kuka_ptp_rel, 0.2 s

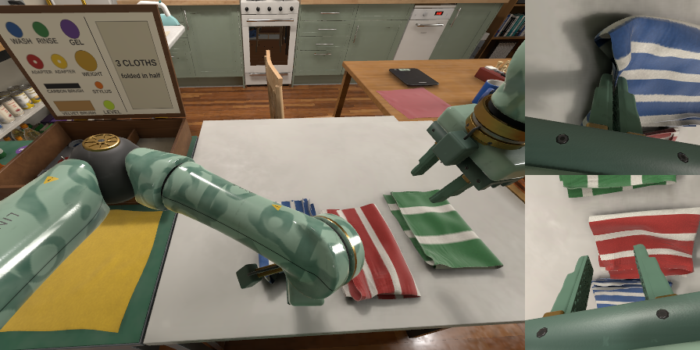R joints 115 67 -82 126 134 -118 -2, 465 -288 945, 17 1 -98, -97 -18 -17, 45. L joints 98 -1 -98 115 104 -115 66, 379 -60 786, 27 1 -96, 96 1 27, 3. Torso joints 184. Base. Head 0 46. Camera 220 0 1216, 70 0 -72, 0 -100 0

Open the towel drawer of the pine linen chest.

L: PTP_REL {A1 1.87, A2 -0.28, A3 0.44, A4 0.61, A5 1.32, A6 -0.42, A7 0.91}
L: GRIP(0.0)
